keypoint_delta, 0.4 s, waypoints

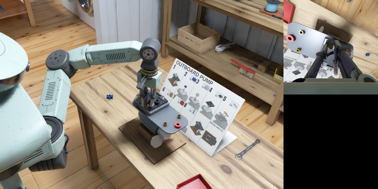R 32 747 874, 0 100 0, -87 0 49, 19. Base. Camera 1008, 0 63 78, 100 0 0

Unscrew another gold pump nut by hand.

R500500500494500518506500482 B500500500
